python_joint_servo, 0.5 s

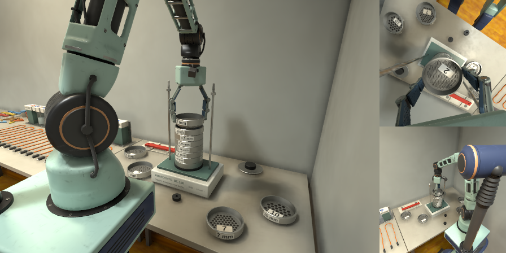R joints 36 16 34 108 -10 59 -37, 460 -54 262, 0 1 -100, -63 78 1, 107. Torso joints 345. Base. Camera -240 -299 465, 90 31 -31, 33 -94 2
arm.servo_j([0.631, 0.284, 0.587, 1.891, -0.173, 1.022, -0.648])
arm.gripper.move(0.107)
torso.move(0.345)
base.move(0.000, 0.000, 0.000)

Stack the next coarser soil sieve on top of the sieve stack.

arm.servo_j([0.623, 0.302, 0.579, 1.909, -0.187, 0.988, -0.637])
arm.gripper.move(0.095)
